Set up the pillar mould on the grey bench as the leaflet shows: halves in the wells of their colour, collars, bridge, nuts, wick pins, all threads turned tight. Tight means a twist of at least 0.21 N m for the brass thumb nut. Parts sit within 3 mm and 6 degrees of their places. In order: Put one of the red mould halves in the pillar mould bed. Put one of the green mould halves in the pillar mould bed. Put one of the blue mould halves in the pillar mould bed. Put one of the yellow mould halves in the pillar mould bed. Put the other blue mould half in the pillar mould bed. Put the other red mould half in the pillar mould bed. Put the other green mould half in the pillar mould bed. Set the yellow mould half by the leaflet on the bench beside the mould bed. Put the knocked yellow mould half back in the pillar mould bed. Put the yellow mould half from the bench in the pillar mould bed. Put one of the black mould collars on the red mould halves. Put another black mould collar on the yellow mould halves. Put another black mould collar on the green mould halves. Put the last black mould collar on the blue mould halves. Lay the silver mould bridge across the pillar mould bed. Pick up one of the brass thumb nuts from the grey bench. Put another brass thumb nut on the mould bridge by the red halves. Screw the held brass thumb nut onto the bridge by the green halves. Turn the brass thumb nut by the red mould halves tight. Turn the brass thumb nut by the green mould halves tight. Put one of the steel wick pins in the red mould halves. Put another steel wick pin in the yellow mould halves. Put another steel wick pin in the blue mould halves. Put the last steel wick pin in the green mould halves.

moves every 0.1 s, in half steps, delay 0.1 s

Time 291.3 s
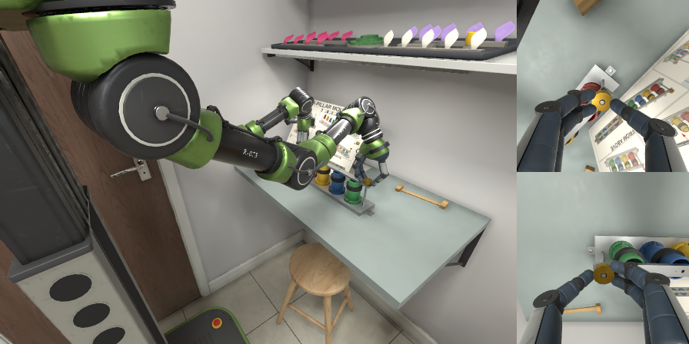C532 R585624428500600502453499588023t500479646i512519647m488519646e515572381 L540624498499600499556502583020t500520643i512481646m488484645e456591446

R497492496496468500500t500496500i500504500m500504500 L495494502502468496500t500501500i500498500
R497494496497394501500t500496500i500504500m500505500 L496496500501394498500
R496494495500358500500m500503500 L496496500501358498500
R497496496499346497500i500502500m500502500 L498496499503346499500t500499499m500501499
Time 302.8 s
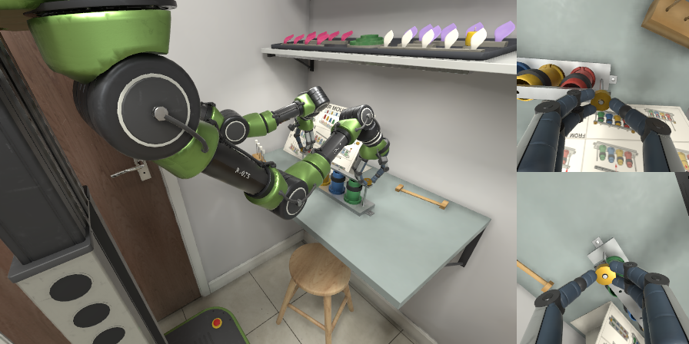C532 R585624428500600500400501494018t500483644i512517646m488519647e505590369 L540624498500600501448499585018t500517645i512481646m488485646e470576448

hold
hold
R496498498500500500500 L496498498500500500500
Rt500525487i500479491
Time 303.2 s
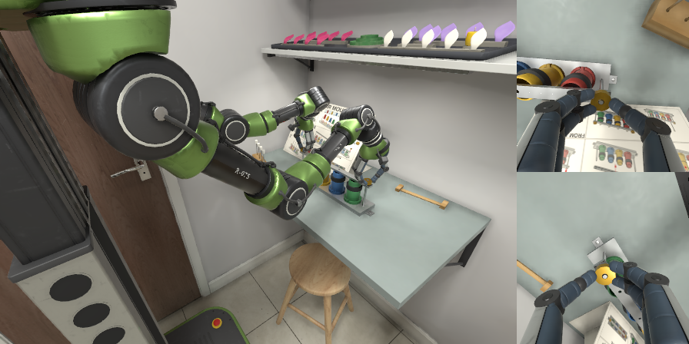C532 R585624428500600500400500493018t500483644i512517646m488518647e505590369 L540624498500600500447500585017t500517645i512481646m488485646e470576449

hold
hold
R497496501500504500500t500519492i500485494m500482493 L496496498t500482492i500517494m500514495
Rt500506498i500495498m500495498 L495496497t500495498i500505499m500504499
R496494503t500499500i500501500m500501500 L495494497500500500500t500501500i500499500m500499500
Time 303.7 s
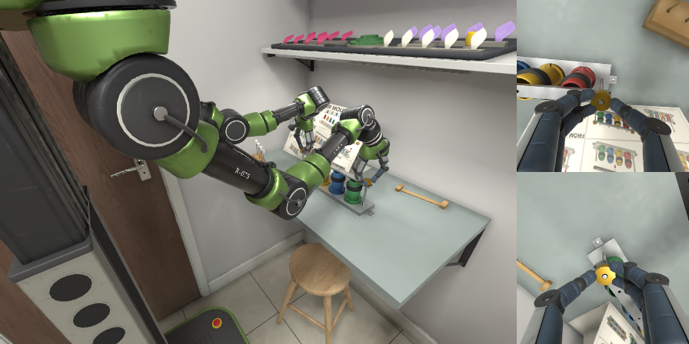C532 R585624428500600500400500492019t500482644i512517646m488519647e506590369 L540624498500600500447500585018t500518645i512480647m488484646e470575449

R496494503501500498500t500498500i500502500m500502500 L495494497500498500500t500502500i500498500m500498500
R496494503501498498500t500497500i500503500m500503500 Lt500503500i500497500m500497500
R497494501501496498500t500496500i500504500m500504500 L496494498500496500500t500503500i500496500m500495500
R497494501500496500500t500494500i500505500m500505500 L496494498500496500500t500505500i500496500m500493500
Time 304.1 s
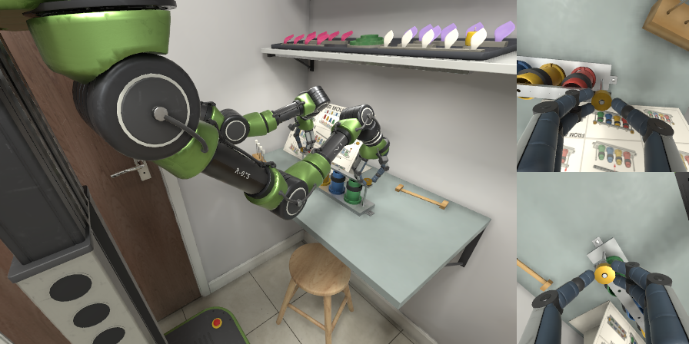C532 R585624428500600501400500492025t500479645i512521646m488522647e506590369 L540624498500600500446500584025t500521645i512478647m488481647e470576449

R498494499500496500500i500505500m500503500 L496494498500494500500i500498500m500493500
Rt500497501i500503500
Ri500501500 Lm500499500
L498498499
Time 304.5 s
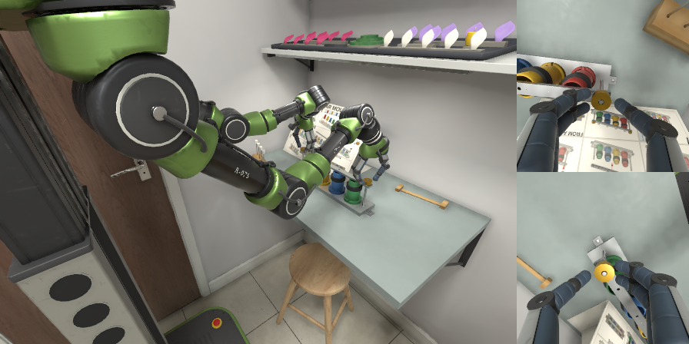C532 R585623429500600501401500490034t500474645i512526646m488525647e506590369 L540623498500600500444500583034t500525645i512475647m488474647e470575449

hold
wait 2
R498474499 L496474498
R494452495 L493452501500502500500t500497501i500505500m500505500
R473448470501506498500 L472436515498506499500t500496501
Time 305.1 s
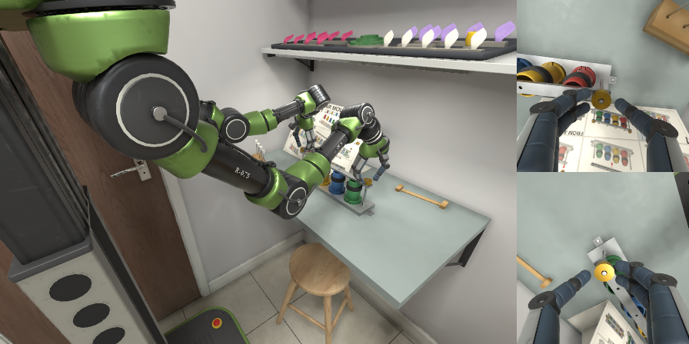C532 R585620428500600501401500490034t500474646i512525646m488525647e506590369 L540620498500600500444500583033t500525645i512476647m488475647e470575449

R447466441499512497500 L444438534497512501500t500496500i500505500m500505500
R418498410500518496500 L408454556497520501500t500499500i500501500m500501500
R401524392500522496500 L381470569501528503500t500492497i500506498m500506498
R391546380501524498500 L364486580503532504500t500497500i500502500m500502500
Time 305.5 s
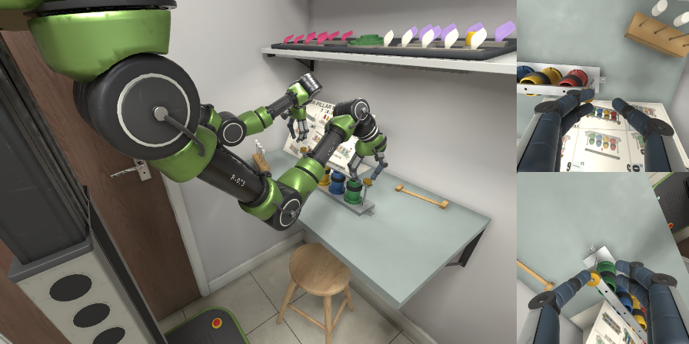C532 R577617419502600501400502496034t500474646i512525646m488525647e501595365 L531613504500600499450501587025t500522646i512480647m488480647e466578451

R387556375501524498500 L357494583507534504500t500493498i500506499m500506499
R387562375500524500500 L354502586510534503500t500489496i500510497m500510497
R387566375500526500500 L355506584512534504500t500502501i500499501m500499501
R387566375500526500500 L363510577513532505500i500497501m500497501
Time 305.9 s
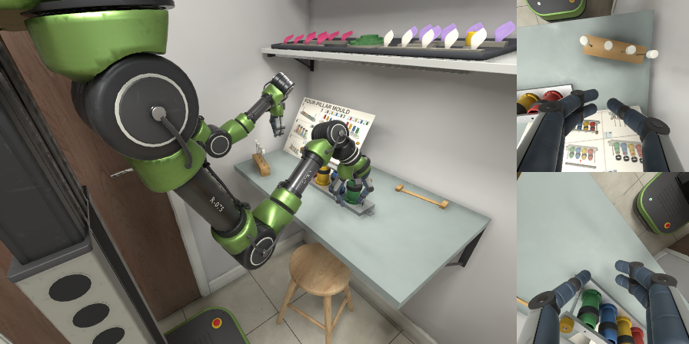C532 R560626400504600502401504509034t500474646i512525646m488525647e485608350 L509612517499600502467497594008t500512643i512487645m488487645e452590454

R387566375501526498500 L376514569514530503500i500494502
R387566375501524498500 L400516554512524502500
R387564375501524498500 L424516542511518501500
R389564376501524498500 L454512523509510500500
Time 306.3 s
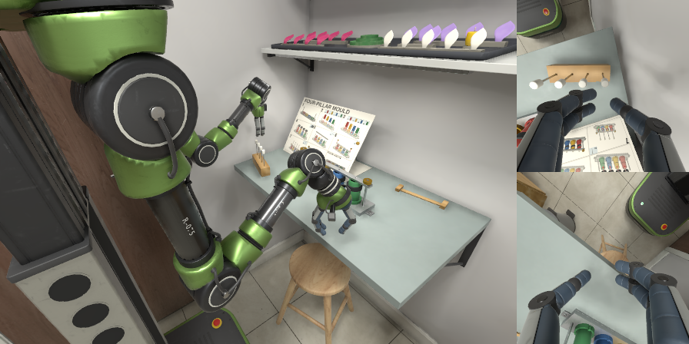C532 R542637381505600502403505523034t500474646i512525646m488525647e465615331 L490615529498600509482491598019t500519646i512483647m488483646e438599454

R389564376502524496500
R389564376502524496500 L492502503
R390564377502524496500
R396560385502522496500 L498498499
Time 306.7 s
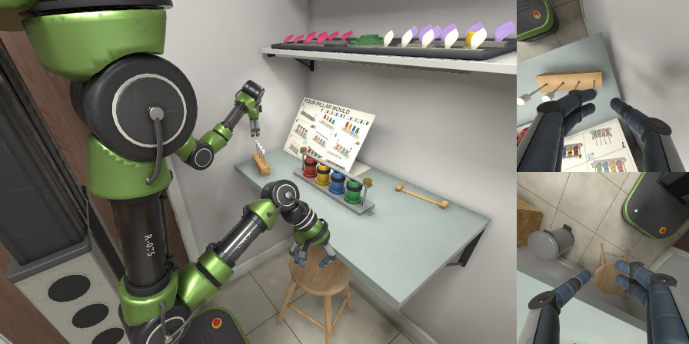C532 R524647361508600503407506536034t500474646i512525646m488525647e444613312 L486616531499599512486488598020t500519646i512482647m488482646e434601453

R403554395502520496500
R421544414502516496500
R439532435501512498500
R462520460
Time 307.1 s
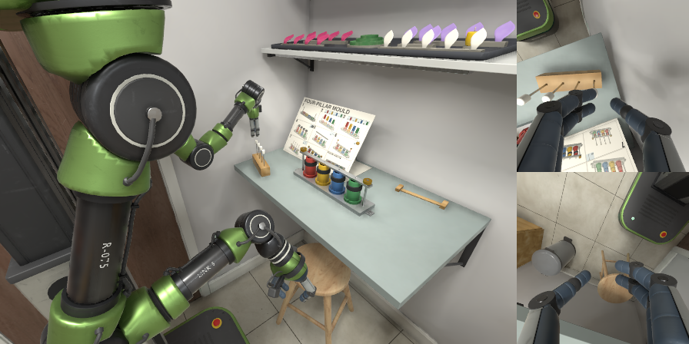C532 R510656345510599503411507546034t500474646i512525646m488525647e425603296 L486616531499599512485487598020t500519646i512482647m488482646e434601453

R480510478500504500500
hold
hold
hold
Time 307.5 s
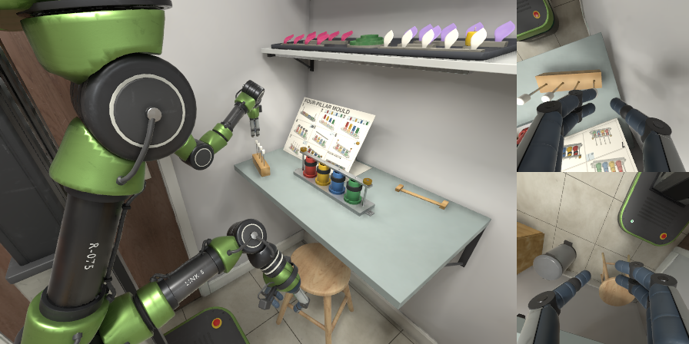C532 R506658341510599503413508548034t500474646i512525646m488525647e420599292 L486616531499599512485487598020t500519646i512482647m488482646e434601453

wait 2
L503500490500502500500
L507500486
L507500486
L505498491500502500500
hold
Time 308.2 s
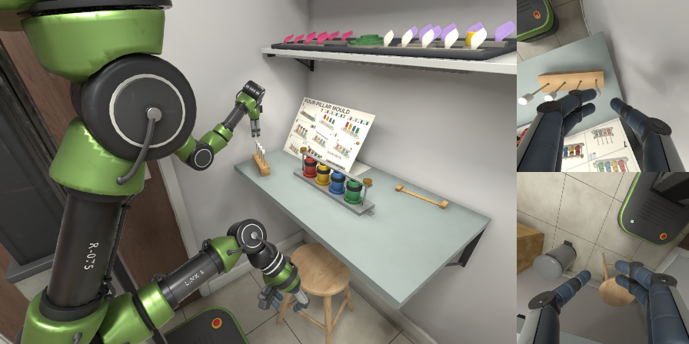C532 R506658341510599503413507548034t500474646i512525646m488525647e420599292 L487616530499599512486487598020t500519646i512482647m488482646e434601452

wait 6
L499498497
hold
hold
L501518498502500501500
L500536500
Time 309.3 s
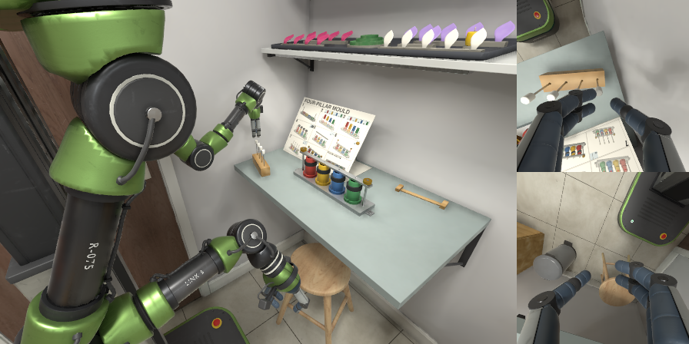C532 R506658341510599503413507548034t500474646i512525646m488525647e420599292 L487616529499599512487488598020t500519646i512482647m488482646e434602452

L500550500
L498548499502500501500
L498534499
hold
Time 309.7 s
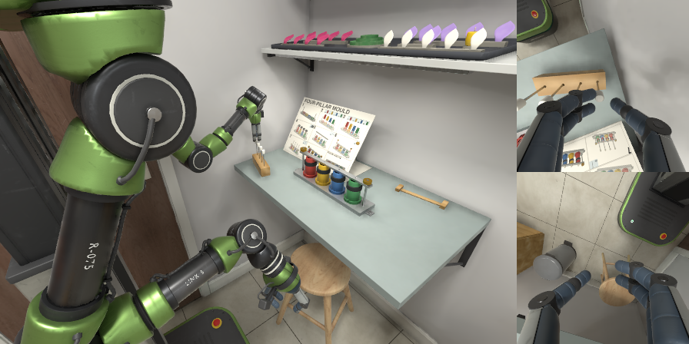C532 R506658341510599503413507548034t500474646i512525646m488525647e420599292 L487622529498599513487487598020t500519646i512482647m488482646e433603450

hold
Lt500496500i500504500m500504500
Lt500495500i500505500m500505500
Lt500495500i500505500
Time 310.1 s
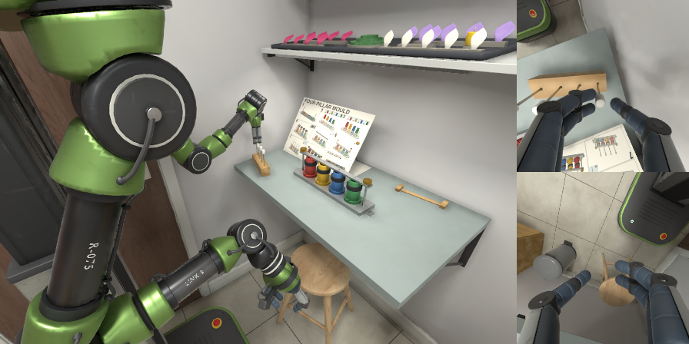C532 R506658341510599503413507548034t500474646i512525646m488525647e420599292 L487625529498599513487486598017t500518646i512484647m488484647e432603449

Lt500495500i500505500m500505500
Lt500495500i500505500m500505500
Lt500495500i500505500m500505500
Lt500499500i500505500m500505500
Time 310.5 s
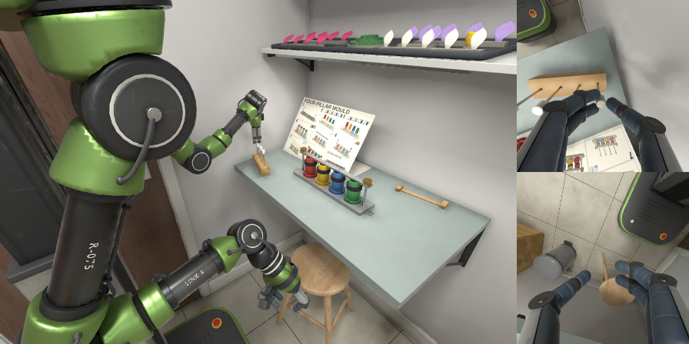C532 R506658341510599503413507548034t500474646i512525646m488525647e420599292 L487625529498599513487486598007t500513646i512489647m488488647e432603449

Lt500497499i500502499m500502499
Lt500494497i500504498m500504498
Lt500490495i500505497m500505497
L498494499
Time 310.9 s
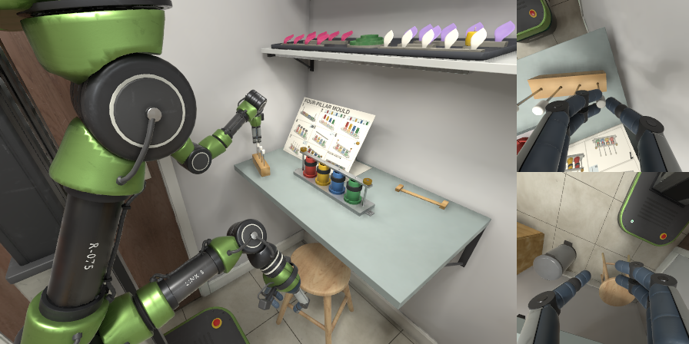C532 R506658341510599503413507548034t500474646i512525646m488525647e420599292 L487625529498599513487486598004t500511646i512491647m488490647e432603449

L498472499i500506497m500507497
L498448499t500492497
L498432499i500505498
L499432497
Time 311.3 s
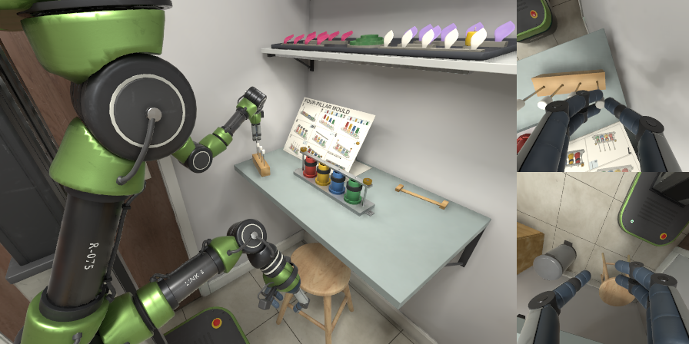C532 R506658341510599503413507548034t500474646i512525646m488525647e420599292 L487619529498599513487486598002t500510645i512492646m488490646e434602451

L499450497
hold
hold
hold
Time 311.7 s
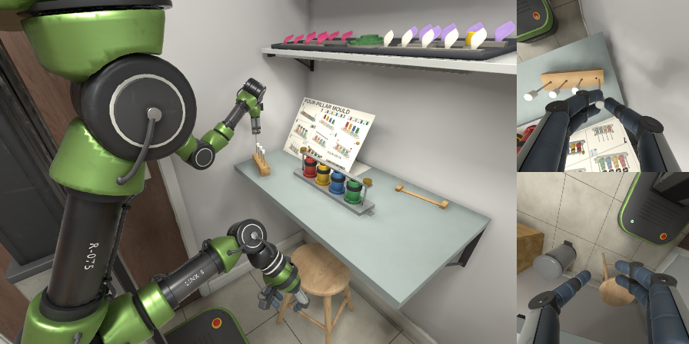C532 R506658341510599503413507548034t500474646i512525646m488525647e420599292 L487613529498599513487486598002t500510645i512491646m488490646e435601452

hold
L498498499
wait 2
L508476493501504498500
L524454485502510496500
L553436467505520496500
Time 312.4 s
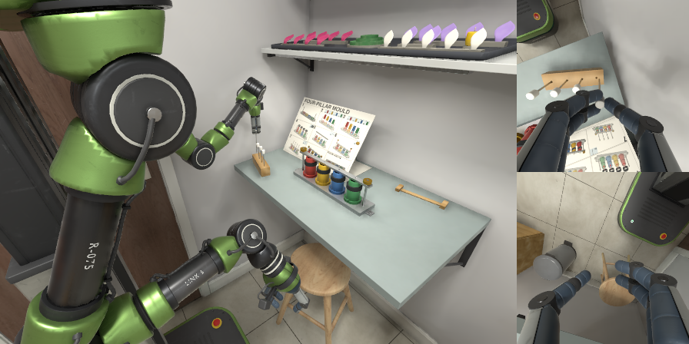C532 R506658341510599503413507548034t500474646i512525646m488525647e420599292 L489610529499599514489486598002t500510645i512491646m488490646e436600453

L581432448503530495500
L603434428503540495500
L614436415501546494500
L619438406498550495500
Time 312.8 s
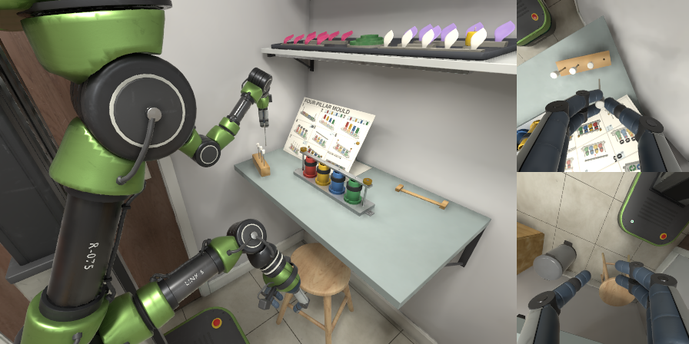C532 R506658341510599503413507548034t500474646i512525646m488525647e420599292 L503600519504599515507484599002t500510645i512491646m488490646e443597451

L622442404498552495500
L622446401496554495500
L623450402496554495500
L624462400495556497500
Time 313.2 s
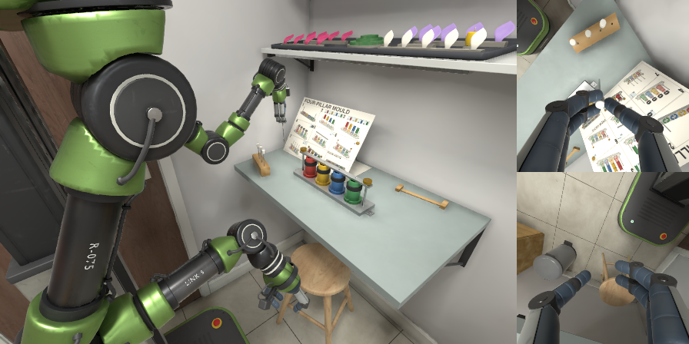C532 R506658341510599503413507548034t500474646i512525646m488525647e420599292 L523591504510599512535486593002t500510645i512491646m488490646e453592448

L623480402495556502500
L614504415493550505500
L600526430492542511500
L571538454492530511500
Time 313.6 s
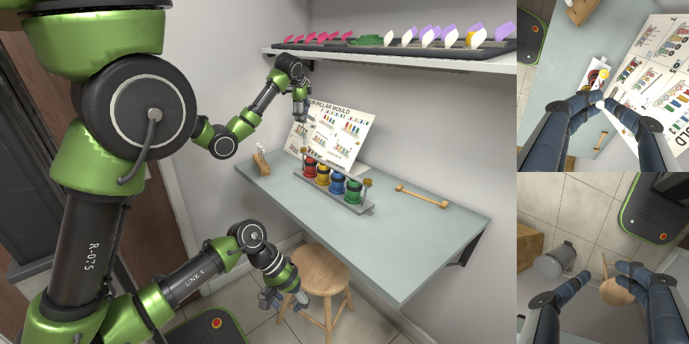C532 R506658341510599503413507548034t500474646i512525646m488525647e420599292 L543590490509599505560490579002t500510645i512491646m488490646e462586445

L544540471494520511500
L521530486
hold
Lt500493498m500508497
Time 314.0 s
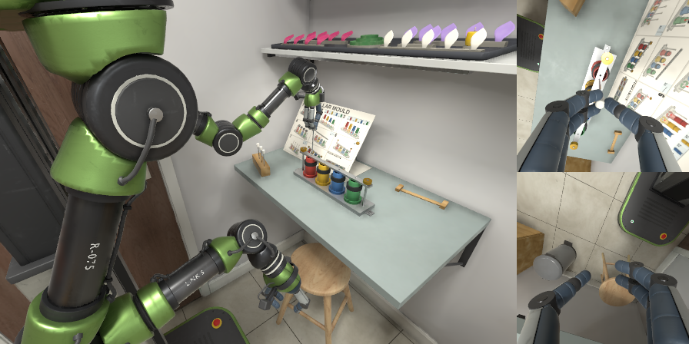C532 R506658341510599503413507548034t500474646i512525646m488525647e420599292 L548596486505600502567495574002t500510645i512491646m488490646e464584444

hold
hold
hold
hold
hold
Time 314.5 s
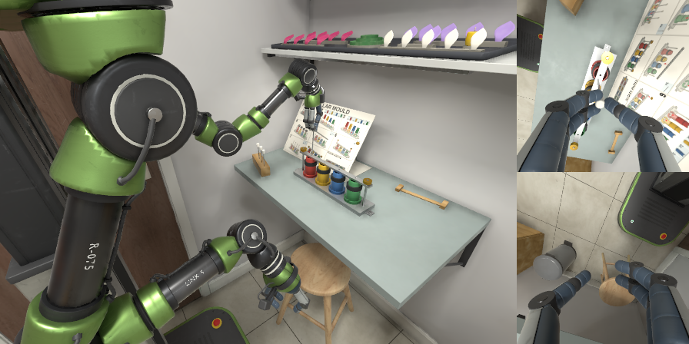C532 R506658341510599503413507548034t500474646i512525646m488525647e420599292 L548596486505600502567495574002t500510645i512491646m488490646e464584444

L497498501
hold
L497498501
L497498501
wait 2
L496498503
L494500503501500498500
L492500507502500496500
L492502507
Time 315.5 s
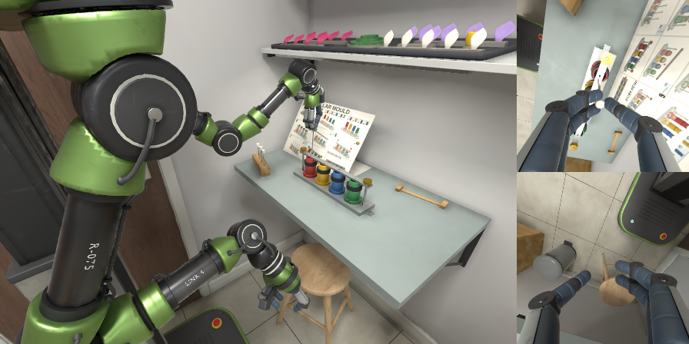C532 R506658341510599503413507548034t500474646i512525646m488525647e420599292 L548596487505600502567495574002t500510645i512491646m488490646e464585444

L494502508504502497500
L495506504
L497510501
L498512499
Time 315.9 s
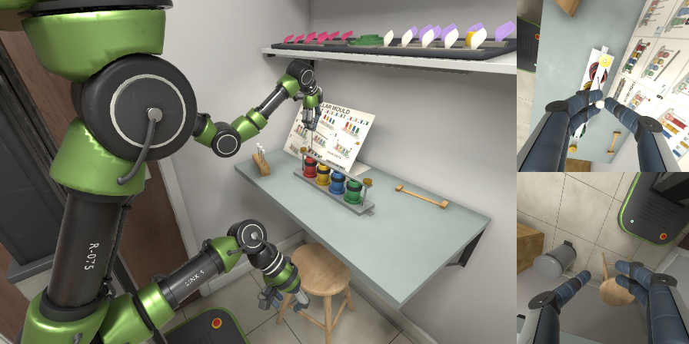C532 R506658341510599503413507548034t500474646i512525646m488525647e420599292 L547597488507600504567493573002t500510645i512491646m488490646e462586444

L498512499
L496512498
L496510500
hold
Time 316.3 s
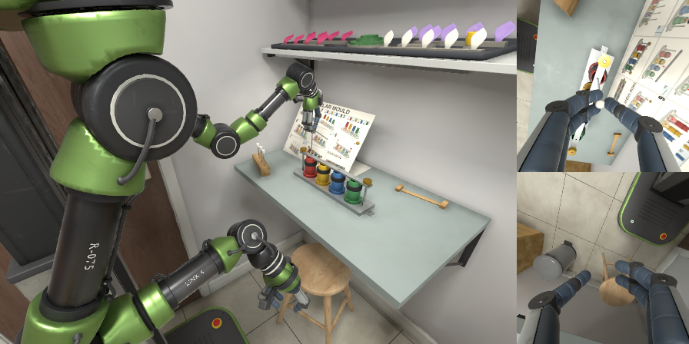C532 R506658341510599503413507548034t500474646i512525646m488525647e420599292 L548599488507600504568492573002t500510645i512491646m488490646e462586444

hold
L498500499
hold
hold
hold
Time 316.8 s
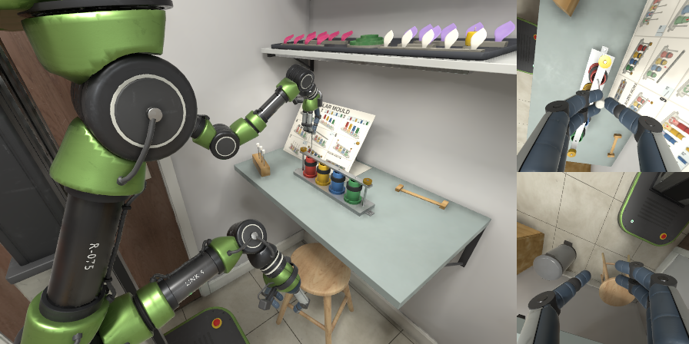C532 R506658341510599503413507548034t500474646i512525646m488525647e420599292 L547600488507600504568492573002t500510645i512491646m488490646e461587444

L498518499
L497538501
L496558500
L497564501t500493497i500504499m500509496
L497568501
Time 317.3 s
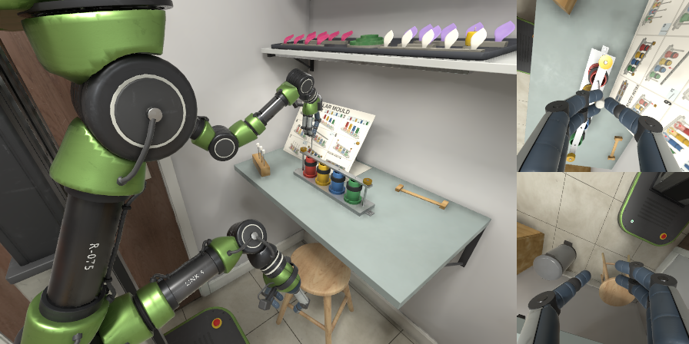C532 R506658341510599503413507548034t500474646i512525646m488525647e420599292 L547606488507600504568493573002t500510645i512491646m488490646e459589443

L496570500
L498562499
L496554498
L498534499
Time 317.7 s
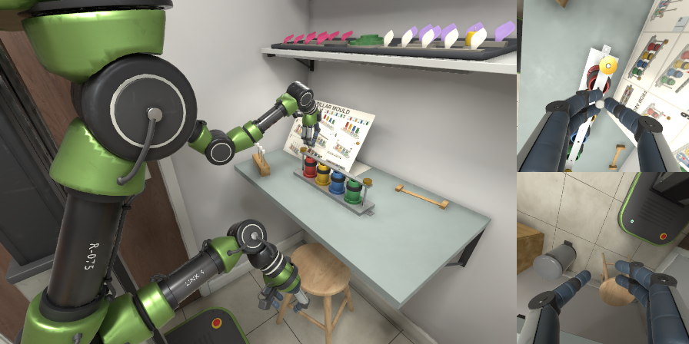C532 R506658341510599503413507548034t500474646i512525646m488525647e420599292 L547617488506600504568493573002t500510645i512491646m488490646e456592442

hold
L498506499
hold
hold
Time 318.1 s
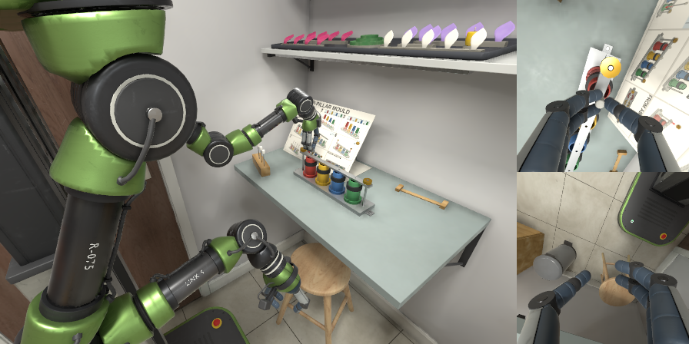C532 R506658341510599503413507548034t500474646i512525646m488525647e420599292 L547620488507600504568493573002t500510645i512491646m488490646e456593442

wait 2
L497502501
L497506501
L497510501
L498512499
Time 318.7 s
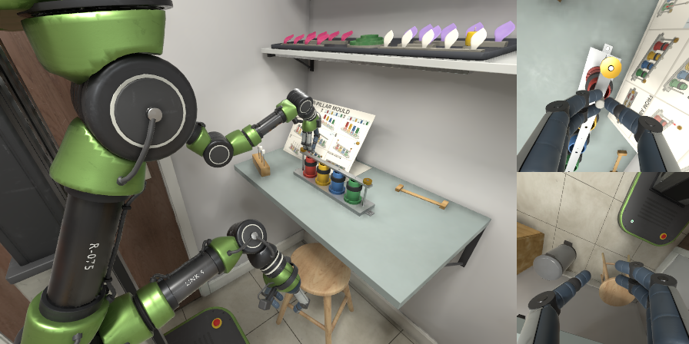C532 R506658341510599503413507548034t500474646i512525646m488525647e420599292 L547621488507600504568492573002t500510645i512491646m488490646e455593441

L498512499
L498512499
L498510499
L498510499
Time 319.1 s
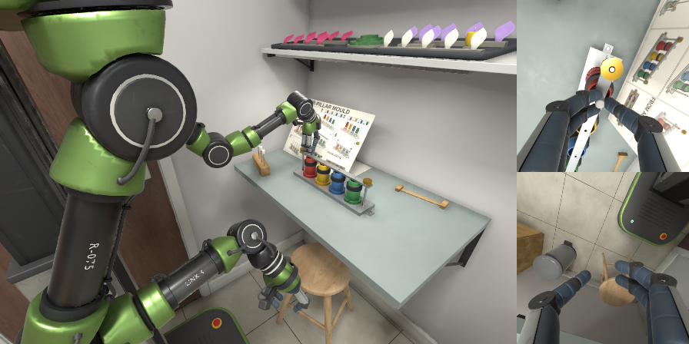C532 R506658341510599503413507548034t500474646i512525646m488525647e420599292 L547623488507600504568493573002t500510645i512491646m488490646e455593441

hold
L498504499
hold
hold
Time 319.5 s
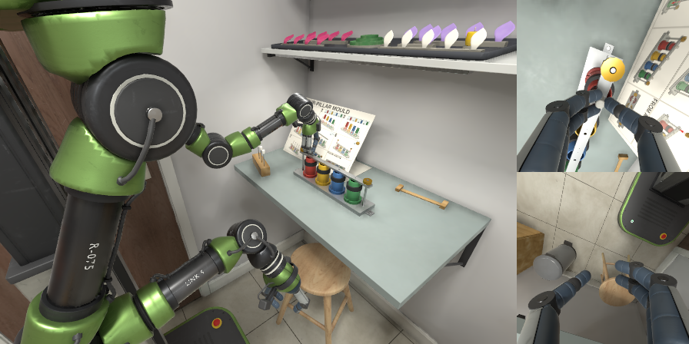C532 R506658341510599503413507548034t500474646i512525646m488525647e420599292 L547624488507600504568492573002t500510645i512491646m488490646e455593441

hold
Lt500495498m500507497
Lt500498499i500501499m500502499
Lt500501500i500499500m500499500
Lt500502500i500498500m500498500
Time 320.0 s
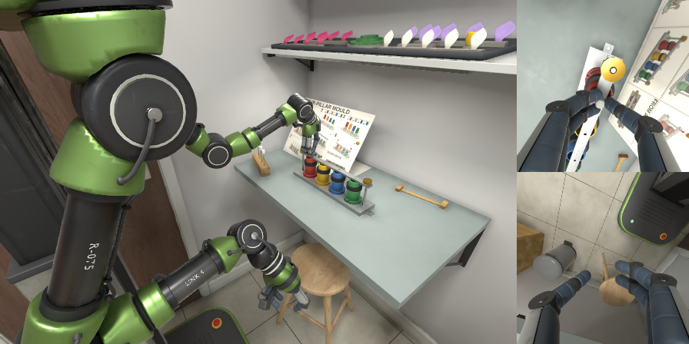C532 R506658341510599503413507548034t500474646i512525646m488525647e420599292 L547625488507600504568492573004t500510645i512491646m488489647e455593441

Lt500503500i500496500m500497500
Lt500504500i500495500m500496500
Lt500509500i500490500m500491500
hold
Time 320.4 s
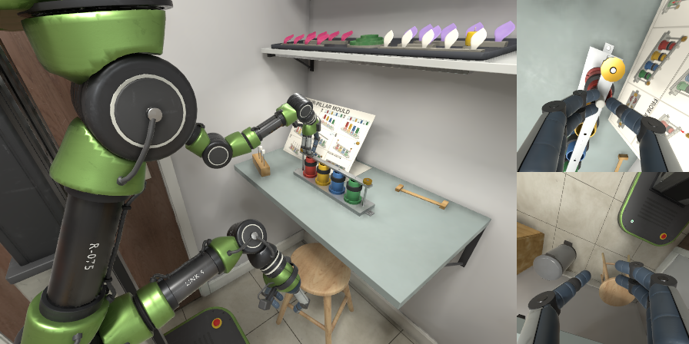C532 R506658341510599503413507548034t500474646i512525646m488525647e420599292 L547625488507600504568492573013t500515645i512486646m488485647e455593441

Li500495500m500495500
Lt500502500m500499500
L497494501t500499500
L495476502t500496499i500503499m500503499
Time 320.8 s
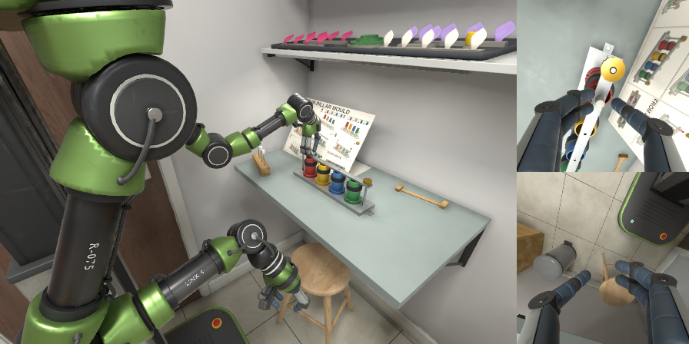C532 R506658341510599503413507548034t500474646i512525646m488525647e420599292 L547625488507600504568492573023t500521645i512481646m488480647e455593441

L488454505500498500500t500499500i500501500m500502500
L463442519500492500500t500498499i500502499m500502499
L431444536500488500500t500501501i500500501m500500501
L396460556500482500500
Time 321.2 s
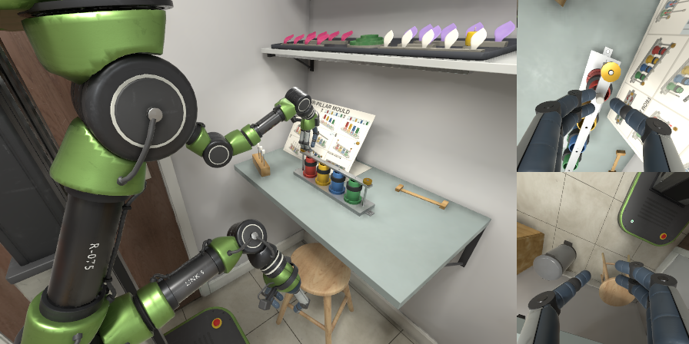C532 R506658341510599503413507548034t500474646i512525646m488525647e420599292 L545618490507600504566492575019t500518645i512482646m488482646e455593442

L373472571500478500500
L359484580499476502500
L354490582501476503500
L352496581502476501500
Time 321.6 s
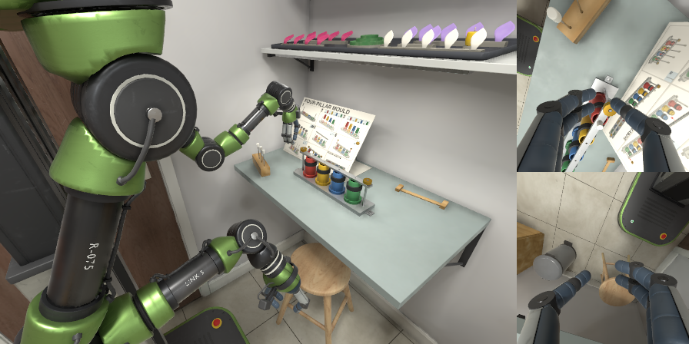C532 R506658341510599503413507548034t500474646i512525646m488525647e420599292 L525614501507600505557492582021t500519646i512482647m488481647e446598445

L353500579504474500500
L362504575504476500500
L375508566506478501500
L398512553506482501500
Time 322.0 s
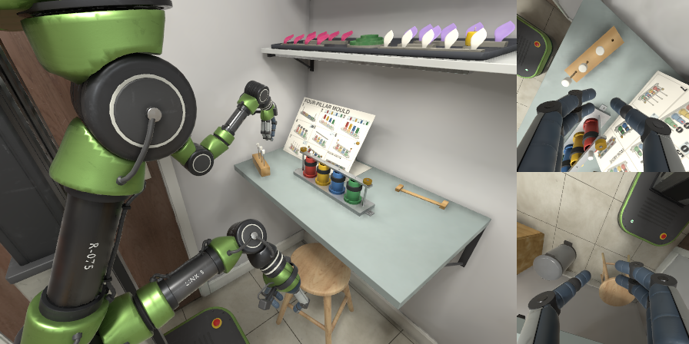C532 R506658341510599503413507548034t500474646i512525646m488525647e420599292 L503614514506600508545491589021t500519646i512482647m488482647e435603446

L422512538506488501500
L452510522504492500500
hold
L492500503502498501500
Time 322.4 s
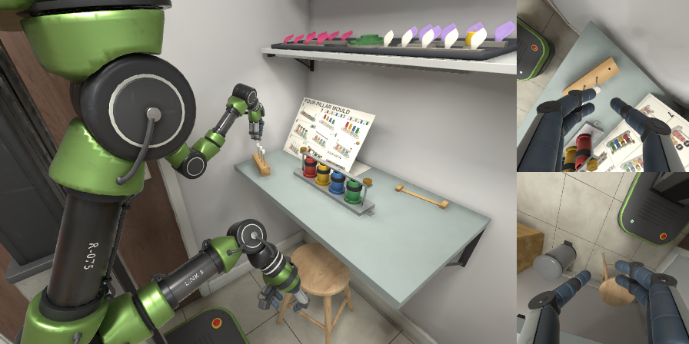C532 R506658341510599503413507548034t500474646i512525646m488525647e420599292 L491616520505599511539488591021t500519646i512482647m488482647e428606446

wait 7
L499500497
hold
hold
L496516495
